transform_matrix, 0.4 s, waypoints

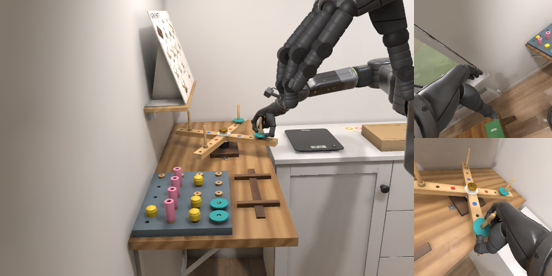R 397 -540 82, 21 14 -97, 57 -82 1, 28, tips 16 18 107, 16 76 108, 6 45 63, -10 43 56, -22 42 51. L 364 328 443, 0 0 -100, -100 0 0, 96, tips 15 12 123, 21 -106 124, 4 -106 125, -13 -107 122, -28 -104 102. Base. Camera 472 685 526, 10 -93 -34, -100 -8 -5
right matrix: 0.791 0.572 0.214 0.397 0.554 -0.820 0.143 -0.540 0.258 0.006 -0.966 0.082; gripper: 0.028; thumb: 0.016 0.018 0.107; index: 0.016 0.076 0.108; middle: 0.006 0.045 0.063; ring: -0.010 0.043 0.056; little: -0.022 0.042 0.051
left matrix: 0.001 -1.000 0.000 0.364 -1.000 -0.001 0.002 0.328 -0.002 0.000 -1.000 0.443; gripper: 0.096; thumb: 0.015 0.012 0.123; index: 0.021 -0.106 0.124; middle: 0.004 -0.106 0.125; ring: -0.013 -0.107 0.122; little: -0.028 -0.104 0.102
base: 0.000 0.000 0.000

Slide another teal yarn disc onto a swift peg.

right matrix: 0.791 0.572 0.216 0.397 0.554 -0.820 0.143 -0.540 0.259 0.006 -0.966 0.084; gripper: 0.034; thumb: 0.016 0.012 0.113; index: 0.015 0.083 0.114; middle: 0.006 0.044 0.067; ring: -0.010 0.041 0.058; little: -0.021 0.041 0.051
